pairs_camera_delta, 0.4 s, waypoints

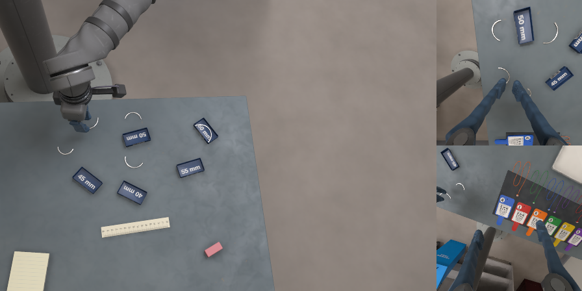R -582 -69 896, -17 34 92, -77 54 -34, 124. L -330 -58 1113, -17 35 92, -4 93 -36, 16. Camera 1110, 17 -34 -92

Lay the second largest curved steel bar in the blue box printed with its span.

R: position x=+0 y=+0 z=+0 | L: position x=+11 y=+9 z=-8 rotation rx=-8.2 ry=+16.9 rz=+45.4
